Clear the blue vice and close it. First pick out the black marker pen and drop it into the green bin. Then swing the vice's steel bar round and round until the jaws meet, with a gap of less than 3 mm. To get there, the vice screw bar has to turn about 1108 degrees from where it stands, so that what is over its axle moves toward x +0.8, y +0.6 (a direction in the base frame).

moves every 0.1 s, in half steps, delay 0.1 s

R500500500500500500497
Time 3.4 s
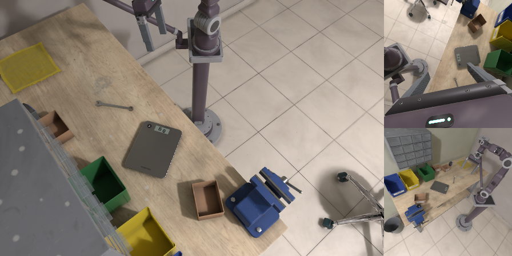C561 R475690438519593469472474407110e517630489

R510506491499502497500
R523514476498504495491
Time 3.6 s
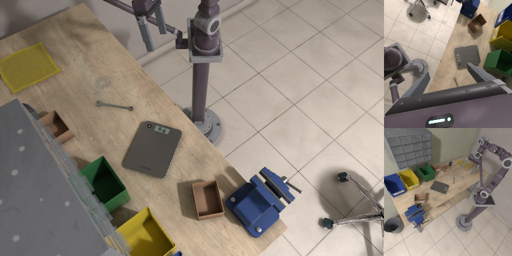C561 R476691438519593469472474407110e517630489

R541526455495508490500
R555536438492510487484
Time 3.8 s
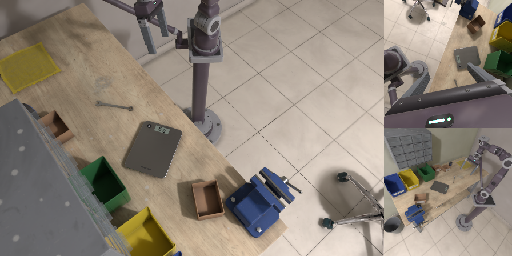C561 R478692435520592468470474408102e517630489

R564544429491512484500
R570546425491514484494
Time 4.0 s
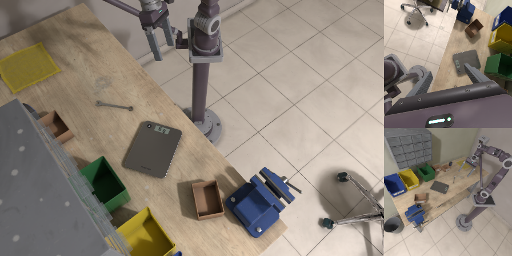C561 R484696429523590464466473410094e518630489

R573546421491514482500
R573544421489514482494
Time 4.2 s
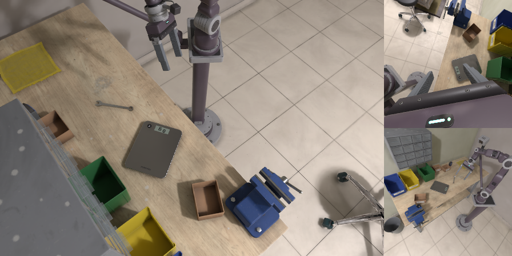C561 R491701421527588461460473412088e518630488

R571546421490514480500
R571546423490512480493
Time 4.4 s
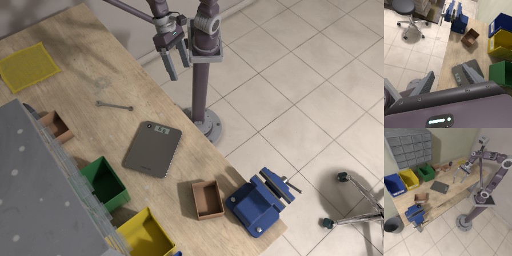C561 R498705413530585457454473415082e517630486

R571546421492512480500
R571546421492512480494
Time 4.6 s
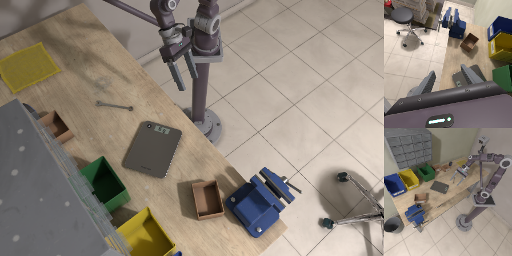C561 R505710406534582453449474418075e516630483

R574546420492512480500
R571546421490512480494
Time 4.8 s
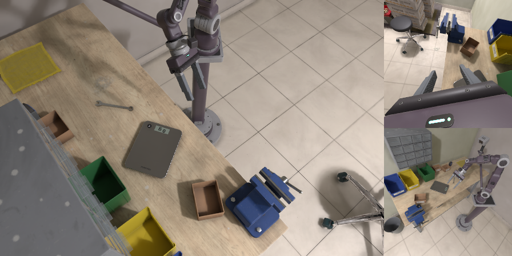C561 R512715398537578450444476420069e514631479

R571546423490512480500
R571546423493512478493
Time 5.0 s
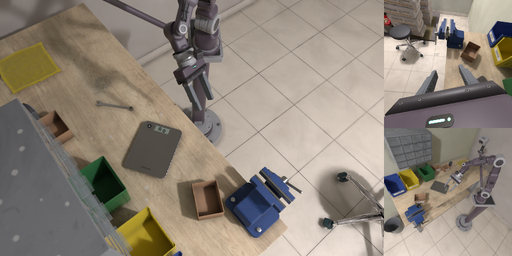C561 R519719391540574446440477423063e512632473

R571544421493512478500
R571544421493510478494
